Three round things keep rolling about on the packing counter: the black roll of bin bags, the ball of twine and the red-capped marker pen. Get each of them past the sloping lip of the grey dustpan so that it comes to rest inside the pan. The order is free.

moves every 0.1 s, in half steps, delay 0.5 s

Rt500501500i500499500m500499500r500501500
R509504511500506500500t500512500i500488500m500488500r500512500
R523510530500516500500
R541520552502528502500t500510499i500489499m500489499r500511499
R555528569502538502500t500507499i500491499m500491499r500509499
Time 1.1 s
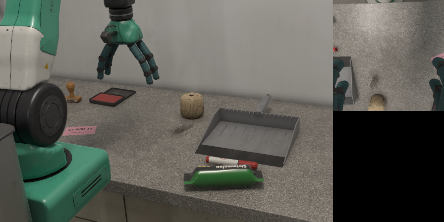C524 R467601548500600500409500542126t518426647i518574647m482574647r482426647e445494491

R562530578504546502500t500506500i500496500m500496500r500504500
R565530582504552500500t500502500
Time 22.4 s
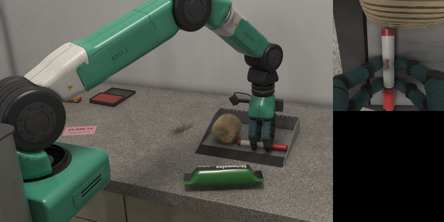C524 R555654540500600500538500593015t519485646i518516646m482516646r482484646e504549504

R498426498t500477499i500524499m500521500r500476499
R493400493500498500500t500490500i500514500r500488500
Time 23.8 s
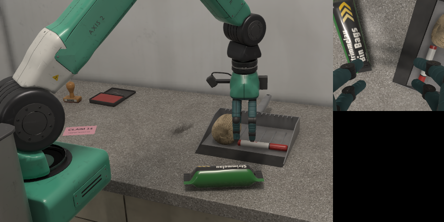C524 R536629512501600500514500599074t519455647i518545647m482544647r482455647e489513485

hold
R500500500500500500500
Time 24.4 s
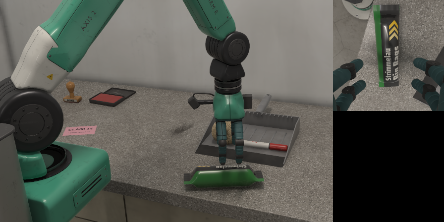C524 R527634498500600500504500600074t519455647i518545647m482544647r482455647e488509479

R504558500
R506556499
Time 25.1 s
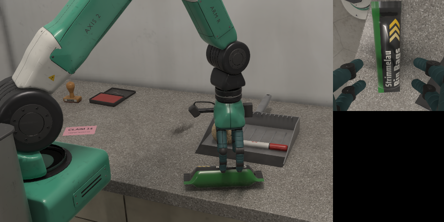C524 R528642498500600500504500600074t519455647i518545647m482544647r482455647e493515481

hold
hold
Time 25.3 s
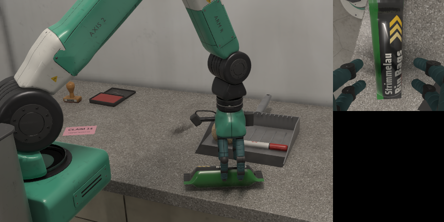C524 R528647498500600500504500600074t519455647i518545647m482544647r482455647e496518482

hold
Rt500512500i500488500m500488500r500512500
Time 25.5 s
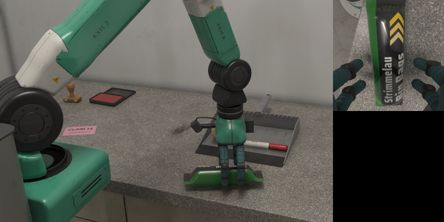C524 R528650498500600500504500600074t519455647i518545647m482544647r482455647e497520483

hold
Rt500512500i500488500m500488500r500512500
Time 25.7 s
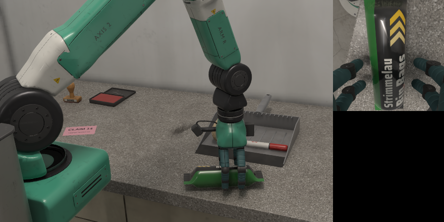C524 R528651498500600500504500600074t519455647i518545647m482544647r482455647e498521483

Rt500507500i500493500m500493500r500507500
Rt500504499i500494499m500494499r500506499
Rt500507498i500489497m500489497r500511497
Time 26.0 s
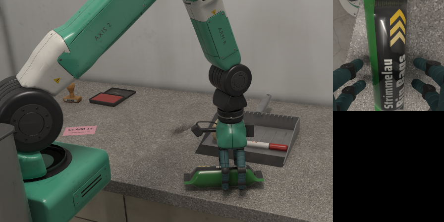C524 R528651498500600500504500600074t519455647i518545647m482544647r482455647e498521483

Rt500511497i500483496m500483496r500516496
hold
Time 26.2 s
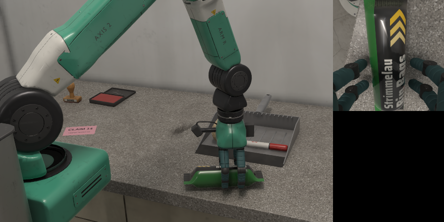C524 R528651498500600500504500600054t519466647i518536647m482535647r482465647e498521483

R500484500
R500458500i500486496
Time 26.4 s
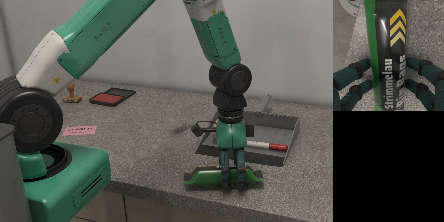C524 R528651498500600500504500600048t519469647i518532647m482532647r482468647e498521483

R502426504500504500500
R505400514500510500500
R518398534500520500500
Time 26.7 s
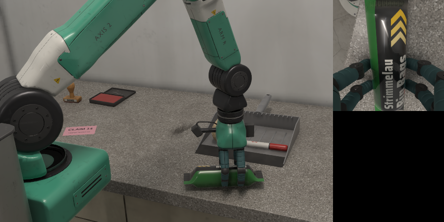C524 R528652498500600500504500600045t519469646i518531646m482531646r482469646e498521483

R532412561500528500500
R545442584500532502500
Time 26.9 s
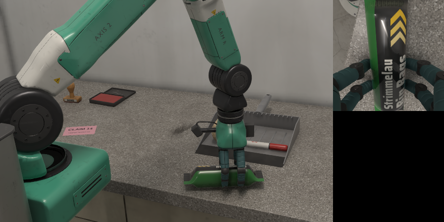C524 R528650498500600500504500600045t519469646i518530646m482530646r482469646e496519483

R552470601500534502500
R555490607500536500500
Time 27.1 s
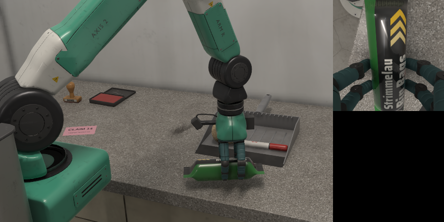C524 R528642499500600500506500600045t519469646i518530646m482530646r482469646e492513481

R555498607500538500500
R557500607500538500500
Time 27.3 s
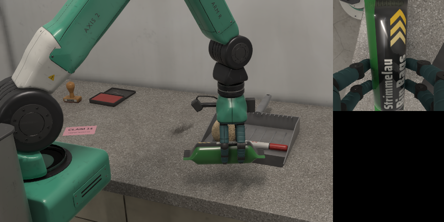C524 R530632502500600500513500599045t519469646i518530646m482530646r482469646e488510481

R557500607502536500500
R557502605502534498500
